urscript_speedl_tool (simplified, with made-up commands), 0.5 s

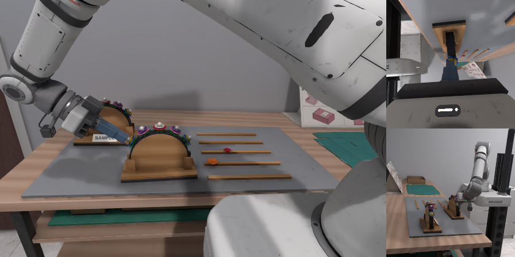R -164 244 473, 80 59 13, -16 -1 99, 0. Base. Camera 367, 2 41 91, 100 -5 0

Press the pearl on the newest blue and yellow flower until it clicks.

speedl(in_tool([0.000, -0.001, 0.001, 0.00, 0.00, 0.00]), a=5)
rq_move(255)
set_base([0.000, 0.000, 0.000])
